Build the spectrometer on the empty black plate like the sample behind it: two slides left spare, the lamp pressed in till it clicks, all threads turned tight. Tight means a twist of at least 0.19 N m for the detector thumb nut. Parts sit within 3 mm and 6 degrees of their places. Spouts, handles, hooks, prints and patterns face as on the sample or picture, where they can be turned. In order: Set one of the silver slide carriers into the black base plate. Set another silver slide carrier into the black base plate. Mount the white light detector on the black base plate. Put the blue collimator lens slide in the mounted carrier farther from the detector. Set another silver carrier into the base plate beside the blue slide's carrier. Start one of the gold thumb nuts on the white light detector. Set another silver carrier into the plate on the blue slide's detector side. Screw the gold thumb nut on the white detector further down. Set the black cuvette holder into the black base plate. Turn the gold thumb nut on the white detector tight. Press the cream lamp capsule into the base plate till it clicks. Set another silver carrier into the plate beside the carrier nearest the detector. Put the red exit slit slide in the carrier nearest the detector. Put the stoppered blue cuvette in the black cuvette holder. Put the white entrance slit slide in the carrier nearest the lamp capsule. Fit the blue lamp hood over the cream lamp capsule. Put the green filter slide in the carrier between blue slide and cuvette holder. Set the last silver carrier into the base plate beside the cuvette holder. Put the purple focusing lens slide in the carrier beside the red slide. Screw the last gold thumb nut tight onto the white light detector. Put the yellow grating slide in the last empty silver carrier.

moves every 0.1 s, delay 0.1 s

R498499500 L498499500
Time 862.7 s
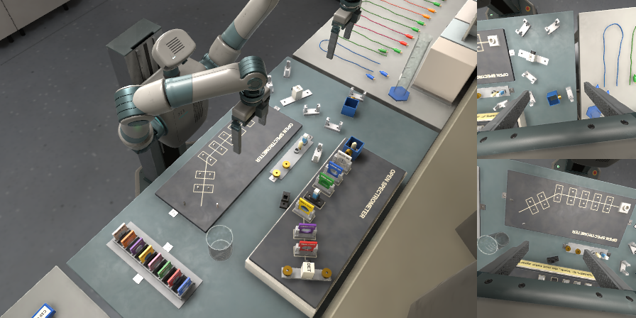C555 R502750441500600500557500582128e420706435 L586751550500600500557500582128e530718604

B497496499
B488487495
B477476491
R492498498 B468467489
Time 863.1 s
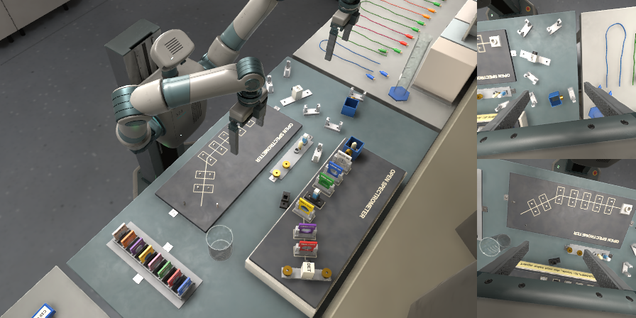C555 R498750440499600500558501582128e416706434 L583752548499600500558501581128e527718603

B464463488
B466464487
B473471489
B484483494
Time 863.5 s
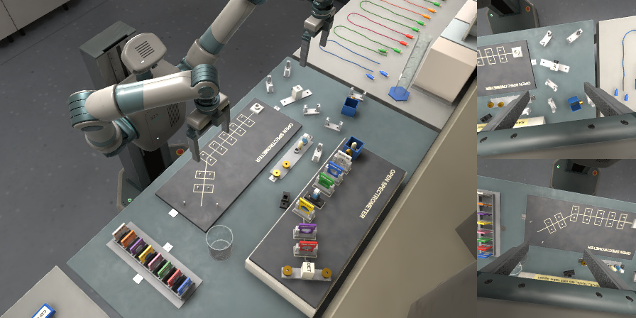C555 R469749432501600500561499579128e391706431 L559750537500600500561500579128e508718595

hold
hold
hold
hold
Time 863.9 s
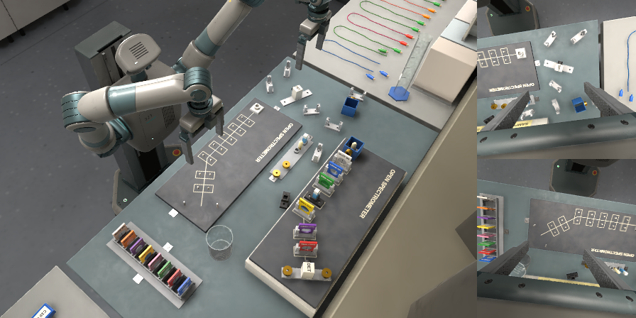C555 R468750431500600500561500579128e385706430 L558752536499600500562500579128e504718592

hold
hold
hold
hold
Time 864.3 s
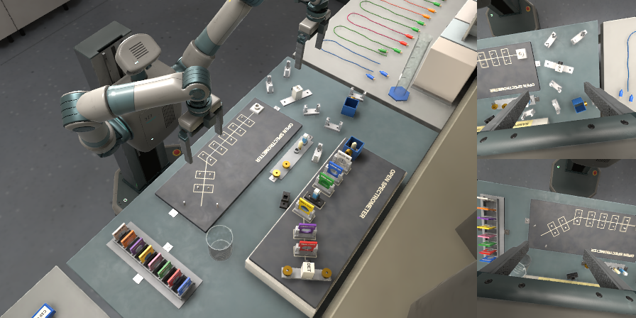C555 R466749431500600500561500579128e385706430 L556751536500600500562500579128e503718593

hold
hold
L498498500
hold
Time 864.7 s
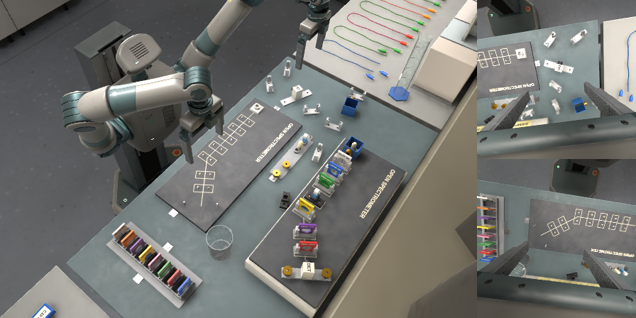C555 R467750431500600500561500579128e385706430 L557751536500600500562500579128e503718592

hold
hold
L498500500
Re501498498 Le502498500
R498500500
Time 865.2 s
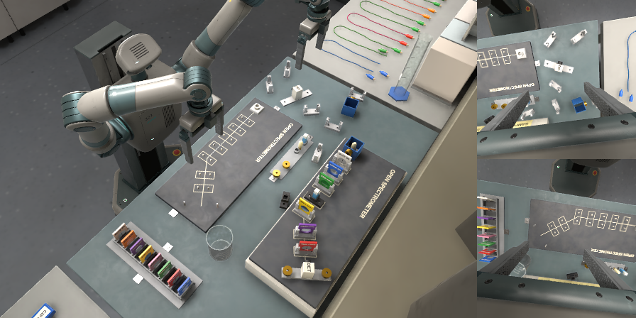C555 R467750431500600500561500579128e385706430 L557751536500600500562500579128e503718592

Re500493496 Le503494503
Re500492496 Le503493504
Re499489495 Le503491505
Re499489495 Le504491505
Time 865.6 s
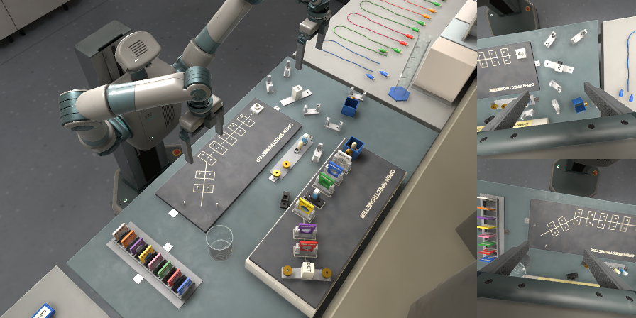C555 R467750431500600500561500579128e384704429 L557751536500600500562500579128e504716594

Re499488494 Le504490506
R499500500e500487494 Le504489506
Re500485494 Le504487507
Re499484493 Le505486507
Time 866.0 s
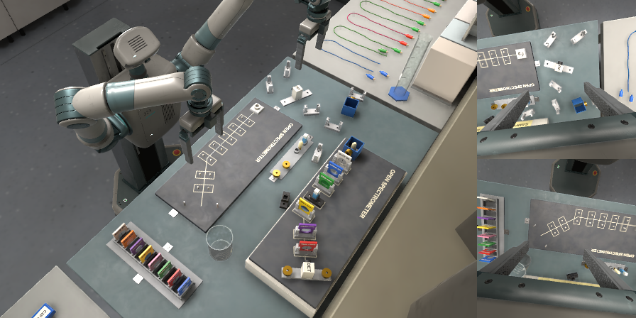C555 R467750431500600500561500579128e383700427 L557751536500600500562500579128e505713596

Re499482493 Le505485507
Re499482492 Le506485508
Re500481492 Le506484507
Re500480492 Le506483507
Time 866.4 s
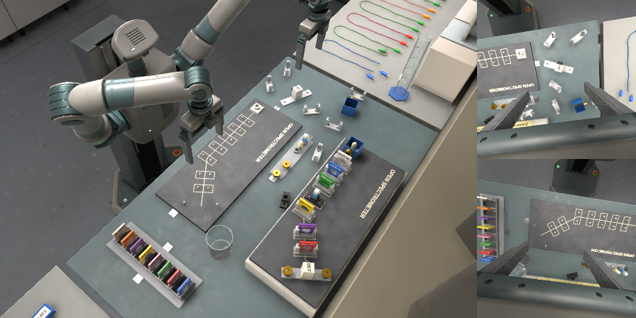C555 R467750431500600500561500579128e382694425 L557751536500600500562500579128e506707600

Re501479492 Le506483507
Re501479492 Le506483507
Re502479492 Le507483506
Re502479492 Le507483506
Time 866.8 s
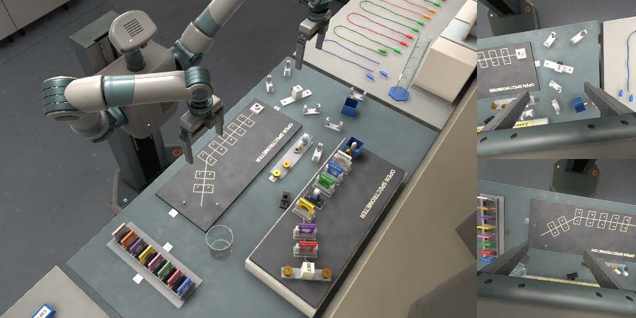C555 R467750431500600500561500579128e382686423 L557751536500600500562500579128e507701603

Re503479492 Le507482505
Re504479492 Le507482505
Re504479492 Le507482504
Re504479493 Le507482504
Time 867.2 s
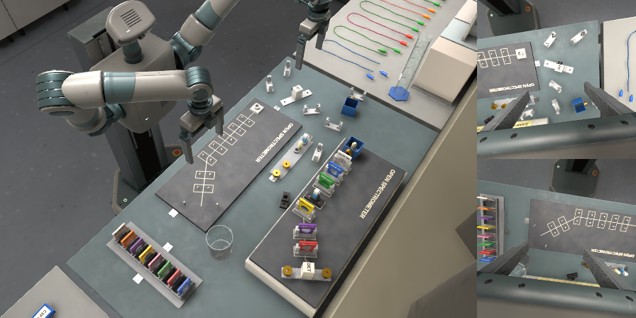C555 R467750431500600500561500579128e382679420 L557751536500600500562500579128e509695605

Re505479493 Le507483503
Re506480493 Le507483503
Re506480493 Le507483503
R498499499e506480493 Le507483502
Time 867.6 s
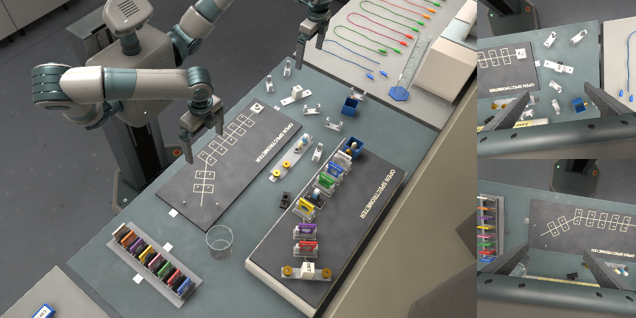C555 R467750431500600500561500579128e383671418 L557752536500600500562500579128e511689607

R498499499e507480494 Le507483502
Re507480494 Le507483501
Re508481494 Le507483501
Re508481494 Le507483500
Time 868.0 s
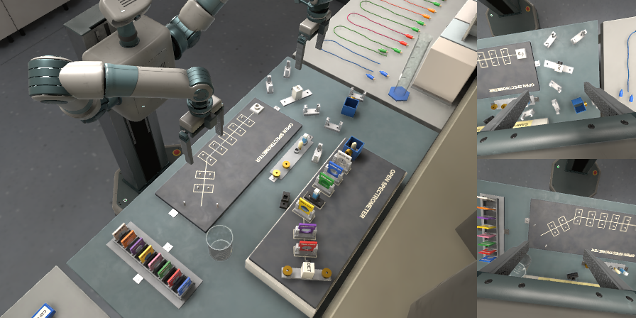C555 R467750431500600500561500579128e385664416 L557751536500600500562500579128e513683609

Re509481494 Le507483500
Re509481494 Le507483500
Re510481495 Le508483499
Re510481495 Le508483499
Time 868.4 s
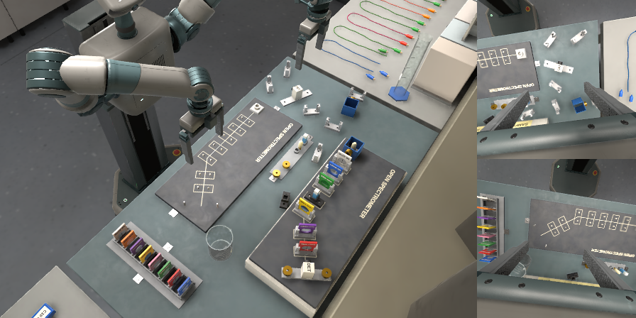C555 R467750431500600500561500579128e387657414 L557751536500600500562500579128e515677610

Re510482496 Le507484498
Re509485496 Le506486498
Re508488496 Le506488498
Re508490496 L498498500e505490498
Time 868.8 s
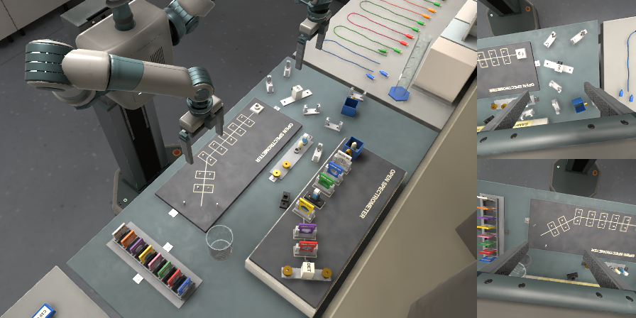C555 R467750431500600500561500579128e389650413 L557752536500600500562500579128e517671610

R499498500e507491497 Le505491498
Re506492498
hold
Re505496498 Le503495497
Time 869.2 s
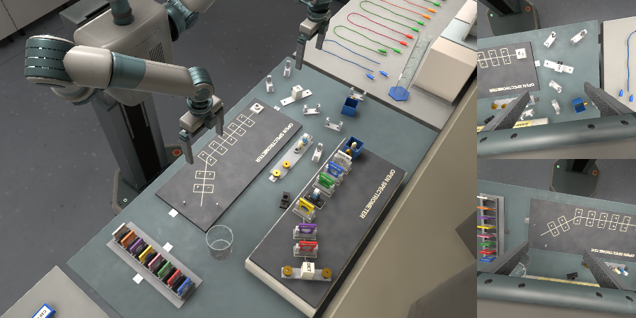C555 R467750431500600500561500579128e391646412 L557751536500600500562500579128e519668610

hold
hold
hold
hold
R500498500 L497499505500499500500
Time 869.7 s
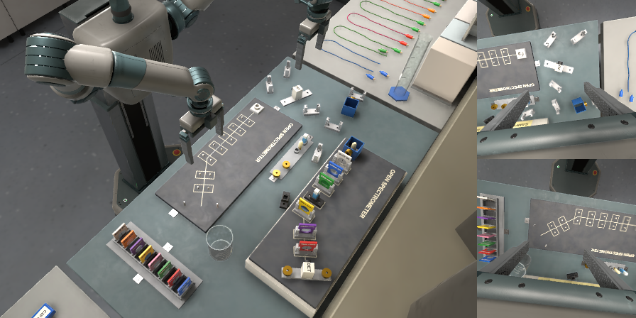C555 R467750431500600500561500579128e392645412 L557751536500600500562500579128e519667610

R503498502e506505494 L495500511500498500500
R511499505499499499500e513510491 L491502521500496500500
R520499508498498498500e520515490 L489504529500495500500
R531499511498497497500e528520491 L487506535500494500500
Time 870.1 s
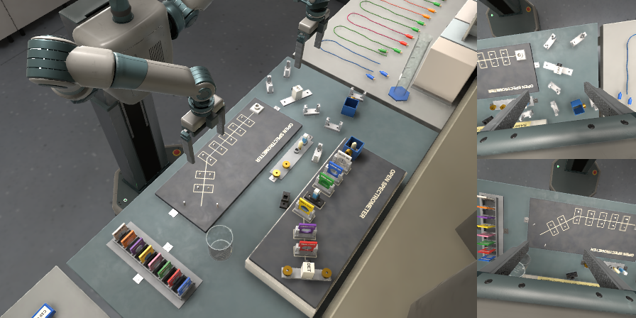C555 R468750432500600500561500579128e394646411 L556752539500600500560500580128e518667614

R539499514497497496500e534523493 L487507537500494500500
R543499516497497496500 L487507537500493500500
R545499516497497495500 L487508537500493500460
R545499517497496495500 L486509537501493500460
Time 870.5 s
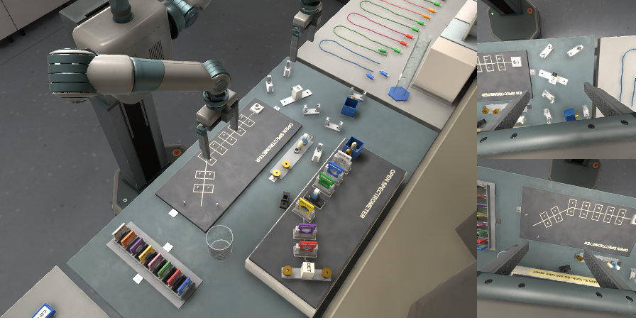C555 R481750436504600497558500581128e404653409 L552755551500600499554501584128e514673627

R545499517497496495500 L486510537501494500460
R545499516497496495500e536506521 L487511536501494500488
R545499516498496495460e535507522 L487512535501493500500
R544499516498496495460 L488513534501493500500
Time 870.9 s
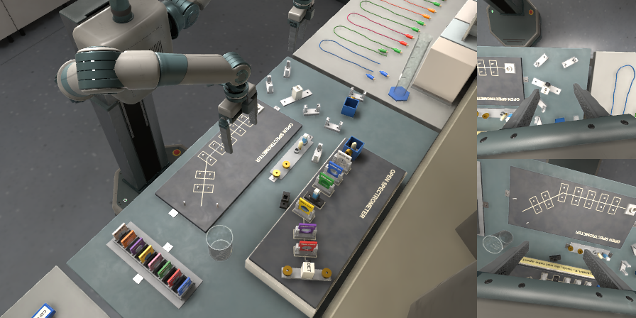C555 R497750442509599494555501584128e416655415 L548758564500600499547500588079e509683640

R542499515498496495472 L488514533501494500500e487536529
R542500515497496495500 L489516531501494500500e483520524
R543501515497496494500 L489518531501494500500e478506521
R544509516497496494500 L490521530501493500500e476495517
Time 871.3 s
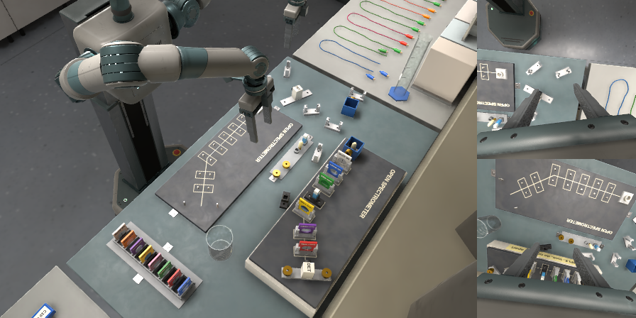C555 R513750448514599492551500586079e427658423 L544764575500600499540500592079e504696651

R545518516497496494500 L490525529500493500500
R546530517497496495500 L493529525500493500500
R546539517498496495500 L496532520500494500500
R546545517498496495500e540537524 L499535512501494500500
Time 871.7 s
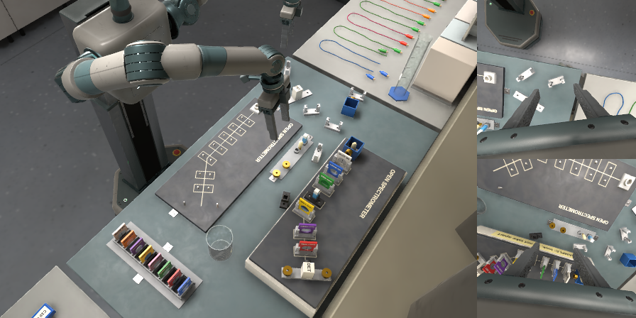C555 R529755454520597489547500589079e439665430 L542772585500600499532500595079e495693656

R546548517498496494500e539542522 L501537505501494500500
R545548516497496494500e537550518 L503537497500493500500
R545548517497496494500e536561514 L505536492500493500500
R545548517498496494500e533563517 L507531488500494500500
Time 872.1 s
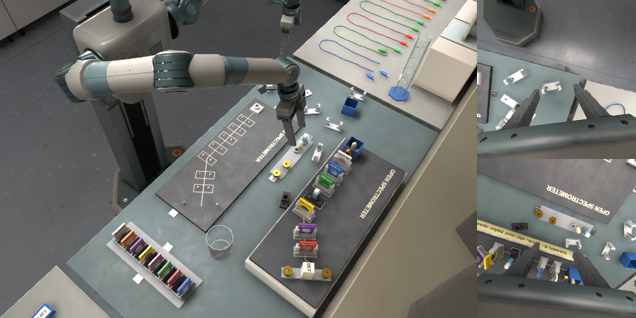C555 R545771460526596488542500591079e452679437 L542785588500600500525500597079e497695656

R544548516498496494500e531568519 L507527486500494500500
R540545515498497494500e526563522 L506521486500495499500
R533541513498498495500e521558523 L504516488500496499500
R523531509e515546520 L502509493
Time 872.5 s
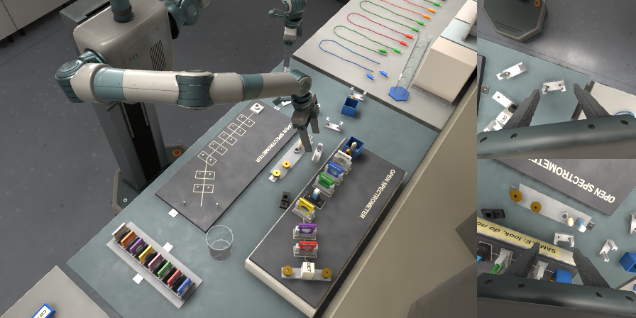C555 R561788466532594487538500592079e463701443 L545796584500600500518500598079e503706655

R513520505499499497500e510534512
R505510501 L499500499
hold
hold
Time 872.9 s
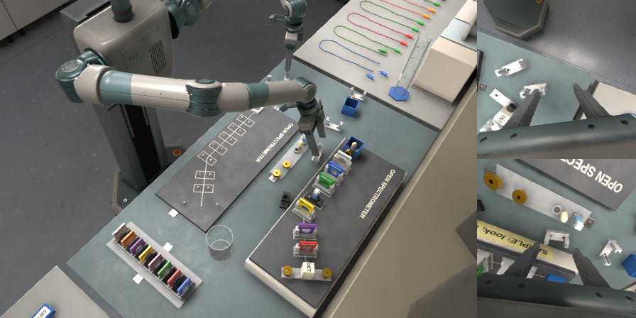C555 R568797468535593486537500593079e467712448 L546799582500600500516500599079e505710654

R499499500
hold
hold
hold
